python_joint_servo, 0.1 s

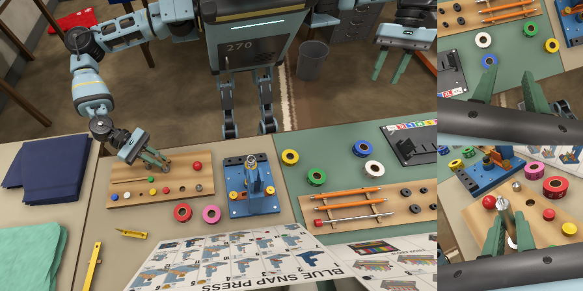R joints 82 86 -76 101 -23 41 -91, 492 -372 85, 46 78 -43, 86 -51 0, 15. L joints 135 74 -80 129 -84 80 29, 448 280 274, 46 -25 -85, -47 -88 1, 36. Torso joints 396. Base. Camera 876 -165 734, -54 -2 -84, 11 99 -9
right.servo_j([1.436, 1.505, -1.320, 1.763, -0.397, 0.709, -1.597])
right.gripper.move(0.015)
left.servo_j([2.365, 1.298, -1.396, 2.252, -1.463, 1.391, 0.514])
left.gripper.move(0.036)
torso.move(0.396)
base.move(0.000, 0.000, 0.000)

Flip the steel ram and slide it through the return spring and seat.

right.servo_j([1.444, 1.512, -1.314, 1.773, -0.401, 0.711, -1.572])
right.gripper.move(0.008)
left.servo_j([2.359, 1.287, -1.394, 2.253, -1.461, 1.379, 0.516])
